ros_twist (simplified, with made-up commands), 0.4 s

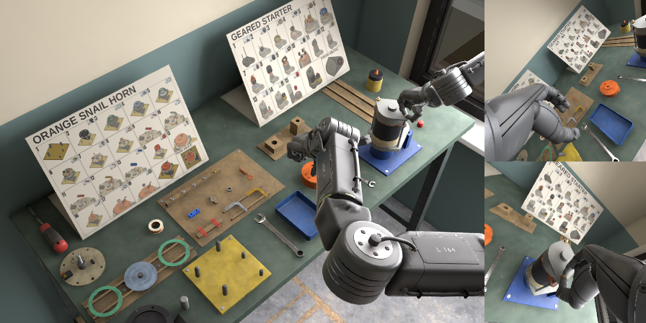R 528 -141 183, 0 -1 -100, 95 -31 1, 0, tips 14 30 90, 15 48 92, 6 37 53, -8 34 48, -18 34 44. L 532 239 272, 0 0 -100, -97 26 0, 37, tips 13 -14 105, 20 -64 105, 6 -64 106, -8 -34 55, -18 -32 50. Base. Camera 22 863 1164, 51 -43 -74, -66 -76 -1

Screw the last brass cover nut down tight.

right_twist: {linear: {x: 0.002, y: -0.002, z: 0.000}, angular: {x: 0.00, y: 0.04, z: 1.04}}
right_gripper: {position: 0.004}
right_thumb: {thumb_x: -0.002, thumb_y: -0.021, thumb_z: 0.007}
right_index: {index_x: -0.003, index_y: 0.026, index_z: 0.009}
right_middle: {middle_x: 0.000, middle_y: 0.000, middle_z: 0.000}
right_ring: {ring_x: 0.000, ring_y: -0.002, ring_z: 0.001}
right_little: {little_x: 0.000, little_y: 0.000, little_z: 0.000}
left_twist: {linear: {x: 0.000, y: 0.000, z: 0.000}, angular: {x: 0.00, y: 0.00, z: 0.00}}
left_gripper: {position: 0.037}
left_thumb: {thumb_x: 0.000, thumb_y: 0.000, thumb_z: 0.000}
left_index: {index_x: 0.000, index_y: 0.000, index_z: 0.000}
left_middle: {middle_x: 0.000, middle_y: 0.000, middle_z: 0.000}
left_ring: {ring_x: 0.000, ring_y: 0.000, ring_z: 0.000}
left_little: {little_x: 0.000, little_y: 0.000, little_z: 0.000}
cmd_vel: {linear: {x: 0.000, y: 0.000}, angular: {z: 0.000}}
